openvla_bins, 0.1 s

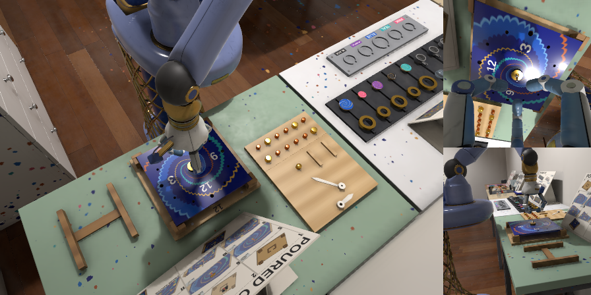R -74 20 693, -1 50 86, -36 -81 47, 34, tips 0 -25 132, 22 12 132, -21 13 132. Base. Camera 715, 1 -50 -86

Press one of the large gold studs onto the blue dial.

128 128 128 128 128 128 81 128 122 132 134 132 133 122 132 133 128 128 128
